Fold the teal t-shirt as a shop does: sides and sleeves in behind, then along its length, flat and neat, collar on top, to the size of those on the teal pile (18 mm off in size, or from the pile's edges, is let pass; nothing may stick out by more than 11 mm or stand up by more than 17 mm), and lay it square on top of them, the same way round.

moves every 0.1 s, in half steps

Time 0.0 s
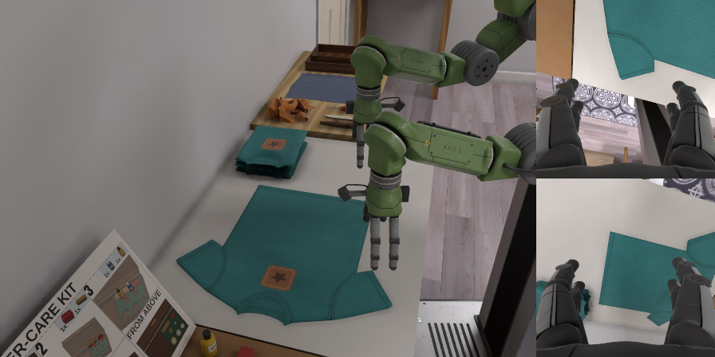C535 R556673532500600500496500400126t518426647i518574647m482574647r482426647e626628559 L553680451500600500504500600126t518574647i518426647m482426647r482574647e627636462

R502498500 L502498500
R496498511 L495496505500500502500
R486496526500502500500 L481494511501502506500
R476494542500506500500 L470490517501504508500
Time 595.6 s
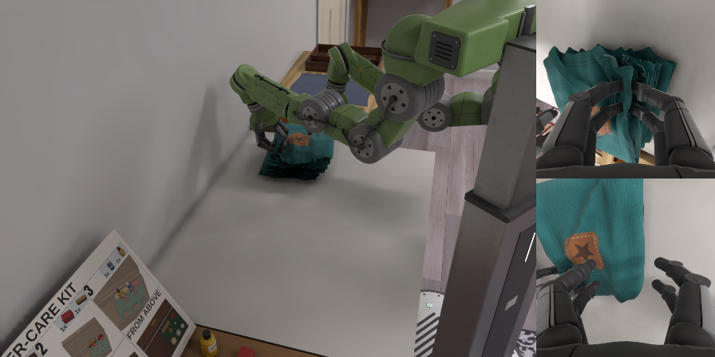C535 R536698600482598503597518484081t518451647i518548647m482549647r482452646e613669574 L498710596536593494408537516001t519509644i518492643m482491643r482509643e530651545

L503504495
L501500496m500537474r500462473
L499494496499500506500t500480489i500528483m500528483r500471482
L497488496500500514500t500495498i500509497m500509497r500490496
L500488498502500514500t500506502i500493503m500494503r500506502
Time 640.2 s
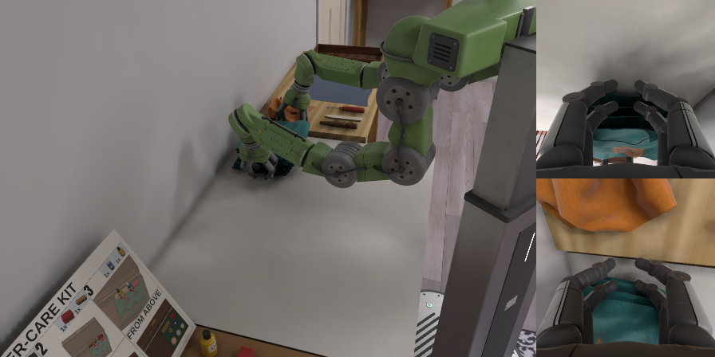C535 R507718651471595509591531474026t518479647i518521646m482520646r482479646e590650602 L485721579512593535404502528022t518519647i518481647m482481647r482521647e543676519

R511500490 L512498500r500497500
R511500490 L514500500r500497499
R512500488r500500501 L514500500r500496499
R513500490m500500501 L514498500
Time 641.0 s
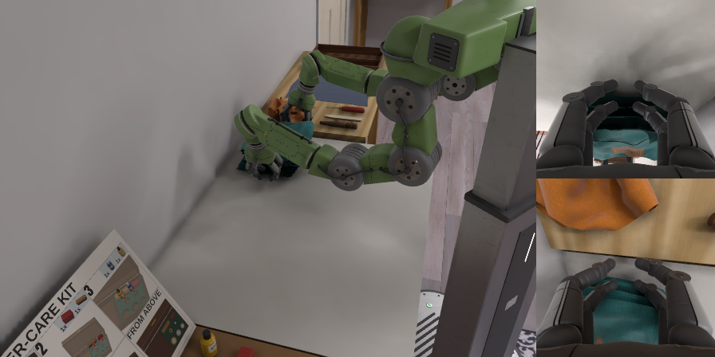C535 R511718649470595509591531473026t518479647i518521646m482520647r482479647e594657599 L489721577512593535404502528022t518519647i518481647m482481647r482519646e547677517

R509502493 L512498500
R507502493m500501500r500500499 L510498500r500497500
R505500493m500502500
hold
R503500493
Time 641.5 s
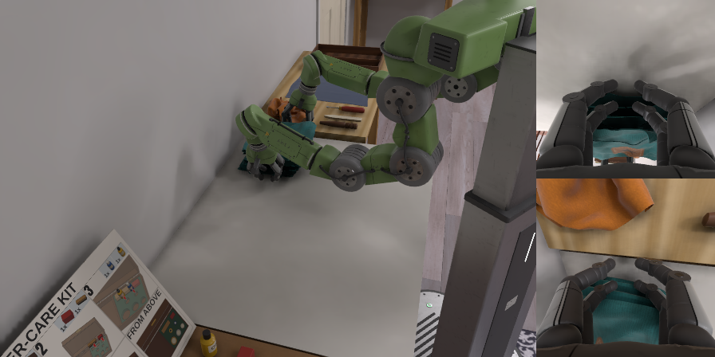C535 R512718648470595509591531473026t518479647i518521646m482520646r482479646e595659599 L489721577512593535404502528022t518519647i518481647m482481647r482519647e548678516

Rm500502501
Rr500499500
Rm500502501
R503498493 L507496503r500498499
hold
R501496494r500499501 L505494503
R501496494 L505494503
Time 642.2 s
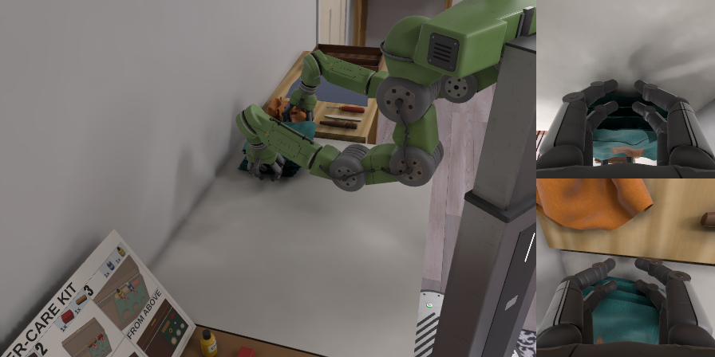C535 R512718648471595509591531474026t518479647i518521646m482522647r482479646e595659599 L490720577512593535404502528022t518519647i518481647m482481647r482518646e548678516

L505494503
R503496493 L505494503r500499500
Rm500499499 L505494503
R501496496
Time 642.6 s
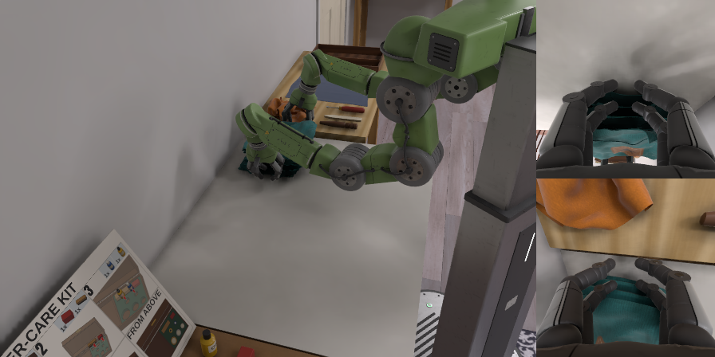C535 R512718648471595509591531474026t518479647i518521646m482523647r482479647e595659599 L490720577512593535404502528022t518519647i518481647m482481647r482518646e548677516

R499496496m500498499 L503496504
R497498496r500501500 L501498506
R495498497 L499498506r500500501
R493498497m500497499 L497498507
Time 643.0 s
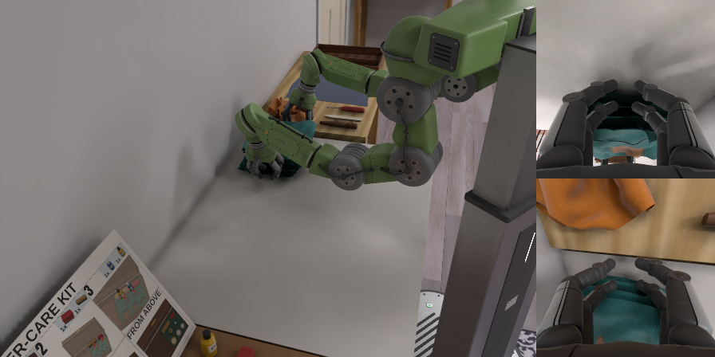C535 R512717649471595509591531474026t518479647i518521646m482523647r482479647e594658599 L489720577512593535404502528022t518519647i518481647m482481647r482518646e547677517

R493498497m500496499 L497498507r500501501
R493498497 L497496507
R493498497m500495499r500500499 L497496507
R493498497 L495496507
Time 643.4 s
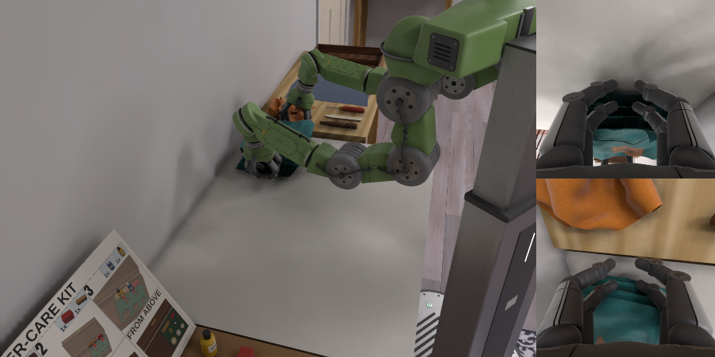C535 R510717649471595509591531474026t518479647i518521646m482523647r482479647e593655600 L487720577512593535404502528022t518519647i518481647m482481647r482518647e545677517

R491498497m500495499 L495498507
R492498499m500496499r500499500 L495498507r500501500
R491498497 L495498507
R493498497 L495496507
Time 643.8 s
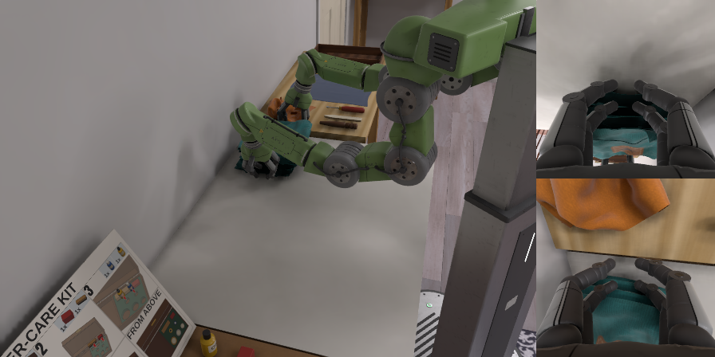C535 R508717650471595509591531474026t518479647i518521646m482521646r482479646e591652601 L486720578512593535404502528022t518519647i518481647m482481647r482519647e544676518

R493498497 L495496507
R493496497m500497500 L497498507
R495498497 L497498505
R497498494r500500501
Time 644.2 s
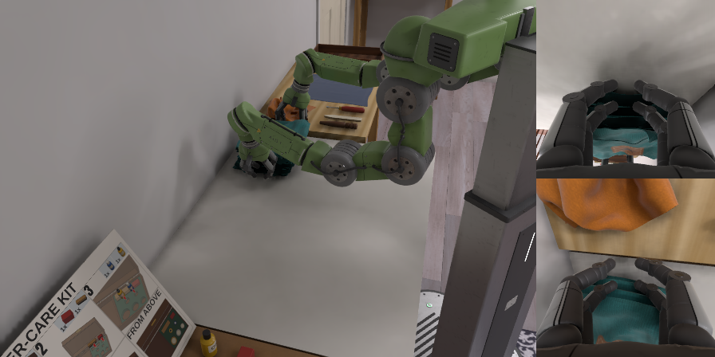C535 R506717651471595509591531474026t518479647i518521646m482520647r482479646e589648602 L484720579512593535404502528022t518519647i518481647m482481647r482519647e542676519

L503496504
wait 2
Rm500498500
R501500494 Lr500499500
L504500501
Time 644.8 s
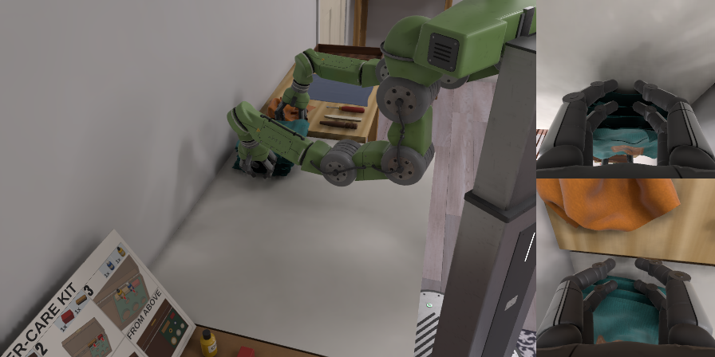C535 R506717651471595509591531474026t518479647i518521646m482520647r482479647e588647602 L484719579512593535404502528022t518519647i518481647m482481647r482520647e542675519

R503502495m500498499 L504502501
R503504495r500500499
R503506495m500499499 L503500504
R503506493 L503502504
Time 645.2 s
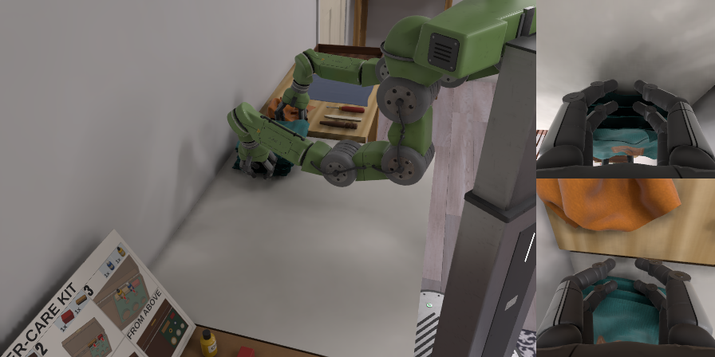C535 R506718651470595509591531474026t518479647i518521646m482520646r482479646e588647602 L484720579512593535404502528022t518519647i518481647m482481647r482519647e542676519

R505506493 L504502501
R505508493m500501501
L505500503
R505508493 L505500503r500498500
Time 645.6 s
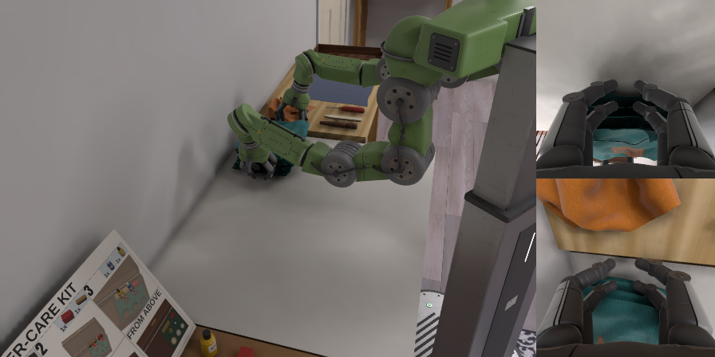C535 R506718651470595509591531473026t518479647i518521646m482518645r482479646e588647602 L484721579512593535404502528022t518519647i518481647m482481647r482520647e542676519

R507508493m500503502 L506500501
R509508493m500504502r500501501 L510500500
R511508492 L512500500
R515508490m500507502 L512500498r500497499
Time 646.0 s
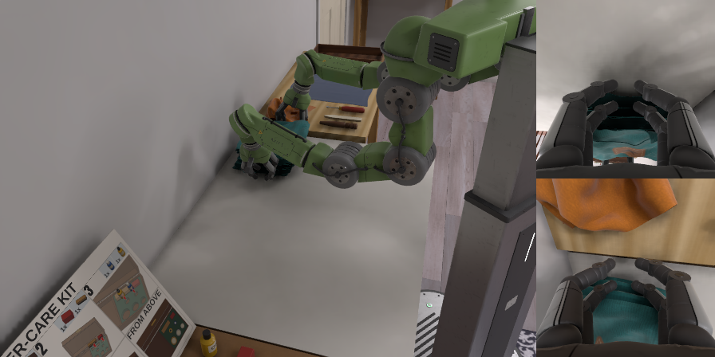C535 R507718650470595509591531473026t518479647i518521646m482516645r482478647e590650602 L485721578512593535404502528022t518519647i518481647m482481647r482520647e543677518

R515508490m500508503 L514500498
R515508490m500509503 L514500498
R515508490m500511503r500501499 L514500500
R517510489m500511503r500501499 L514500500
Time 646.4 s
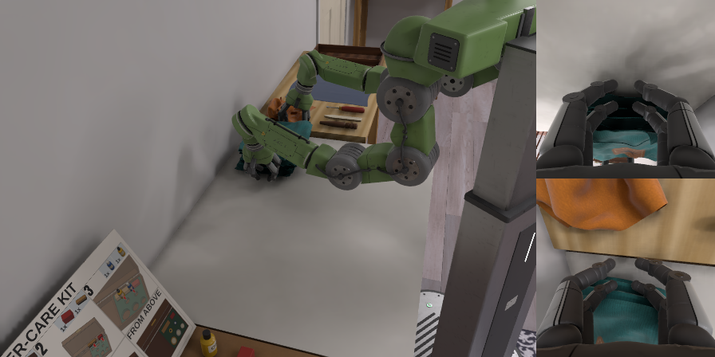C535 R509718649470595509591531473026t518479647i518521646m482516645r482479647e592654600 L487721577512593535404502528022t518519647i518481647m482481647r482519646e545677517

R517510489m500512504 L514498498
R515510490m500513504 L514498498
R513510492m500514504 L512498500
R513510492m500515504 L510498500
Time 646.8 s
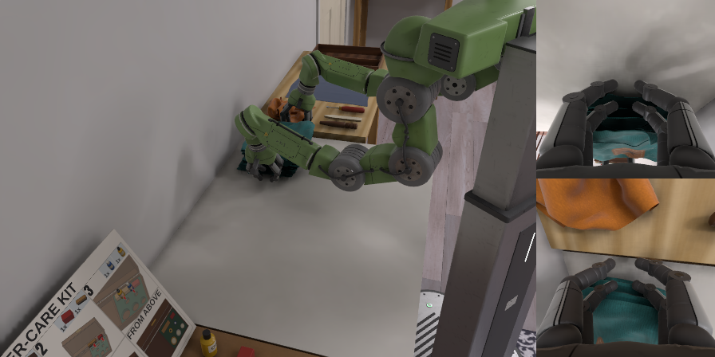C535 R511718649470595509591531473026t518479647i518521646m482517646r482479646e594657599 L489721577512593535404502528022t518519647i518481647m482481647r482519646e547678516

hold
R507510493m500516503r500499500
Lr500498500
hold
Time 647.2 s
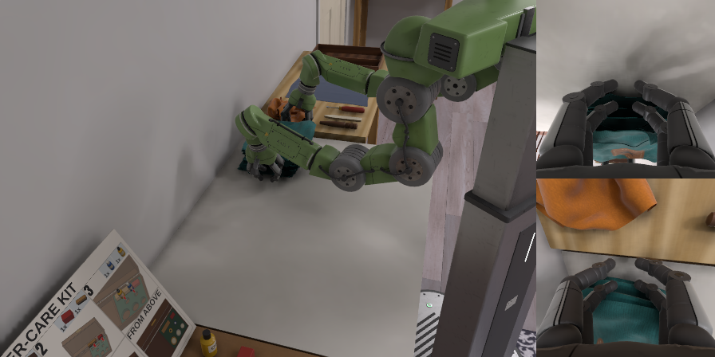C535 R511718649470595509591531473026t518479647i518521646m482522647r482479646e594658599 L489721577512593535404502528022t518519647i518481647m482481647r482519646e547678516

Rm500513502
hold
Lr500499500
Rm500510502
Rm500509502
hold
Rm500508502
Lm500500499
R505508493m500507502 L505500503
R505506491 Lr500500501
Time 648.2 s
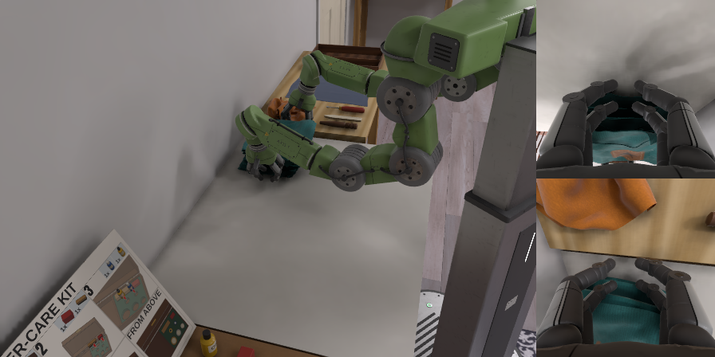C535 R512718649470595509591531473026t518479647i518521646m482523647r482479646e594658599 L489721577512593535404502528022t518519647i518481647m482481646r482518646e547678516

R503506491m500507502 L505498505
R501504492m500506501r500501500 Lm500500501
R500502490m500505501
R500502490
